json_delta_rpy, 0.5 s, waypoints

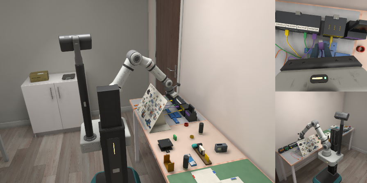R 186 -586 110, 9 -40 -91, -97 -23 0, 18. Base. Camera -1306 58 900, 90 -19 -39, -22 -98 -3

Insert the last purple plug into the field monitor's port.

{"arm": {"position": {"x": -109.1, "y": -4.8, "z": -26.3}, "rotation": {"roll": 0.4, "pitch": 0.1, "yaw": -10.4}, "grip": 0.00}}
